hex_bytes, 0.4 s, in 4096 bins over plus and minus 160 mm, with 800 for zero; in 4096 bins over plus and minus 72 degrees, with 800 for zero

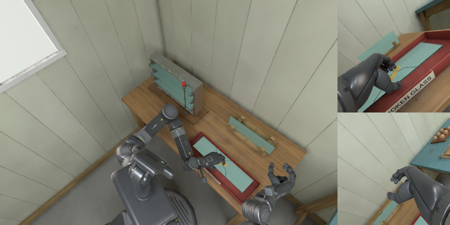R 353 853 279, 17 28 94, 98 3 -19, 34, tips 15 23 125, 23 72 125, 6 71 125, -10 40 66, -22 39 59. L 170 1229 422, 38 92 4, -84 36 -41, 42, tips 15 -17 124, 21 -74 126, 4 -74 125, -12 -75 122, -28 -76 109. Base. Camera 1260, -9 83 55, 99 10 0

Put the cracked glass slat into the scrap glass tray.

800800800800800800A5B80080080080080080080080080080080080080080080085A81D6C0800800800959800800800800800800800800800800800800800800800800800800
